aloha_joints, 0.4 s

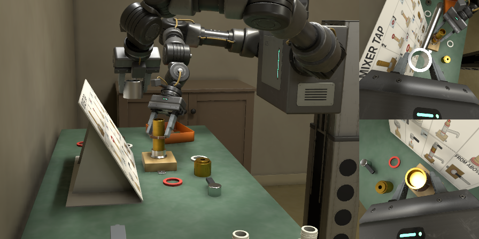R joints 99 5 -107 103 -42 -19 -54, 520 110 931, 32 52 -79, 85 -53 0, 54. L joints 123 48 -118 81 -57 48 -123, 597 315 1106, 10 -61 -79, -99 -16 0, 51. Torso joints 696. Base. Camera 591 1472 1281, -10 -97 -22, -100 10 1
[2.142, 0.836, -2.065, 1.415, -0.993, 0.839, -2.148, 0.46, 1.724, 0.086, -1.865, 1.803, -0.736, -0.328, -0.945, 0.49, 0.696, 0.000, 0.000, 0.000]

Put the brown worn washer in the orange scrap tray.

[2.141, 0.837, -2.064, 1.415, -0.992, 0.841, -2.148, 0.37, 1.872, 0.103, -1.770, 1.828, -0.830, -0.189, -0.855, 0.41, 0.696, 0.000, 0.000, 0.000]
